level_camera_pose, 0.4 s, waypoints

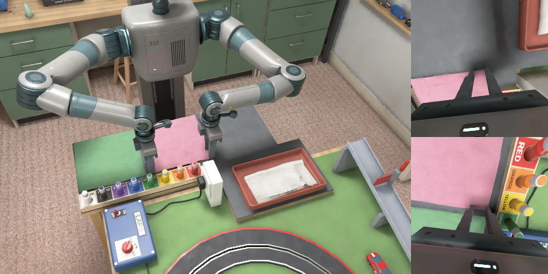R -196 1113 839, 0 100 0, 33 0 -94, 34. L 31 1115 917, 0 100 1, 33 0 -95, 32. Camera 1130, 1 75 66, 100 -1 0
R451778460500600500533500406034 L508779479500600501533500405032

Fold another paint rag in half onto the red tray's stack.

R451780460 L508780479
